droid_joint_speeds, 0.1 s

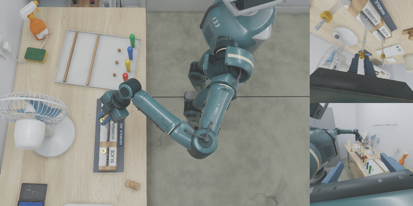R joints -6 45 53 127 -40 86 -49, 275 -286 1283, 27 96 -7, 93 -25 27, 110. L joints 128 78 -122 112 -118 81 -103, 484 469 1156, 48 40 -78, -66 75 -2, 17. Torso joints 488. Base. Camera 267 732 2235, 3 -32 -95, -99 -17 3

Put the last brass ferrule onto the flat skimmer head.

[0.01, 0.01, -0.02, 0.00, -0.01, -0.01, 0.00, 0.00, -0.25, 0.04, -0.08, 0.04, -0.21, -0.22, 0.16, 1.00, -0.001, 0.000, 0.000, 0.00]
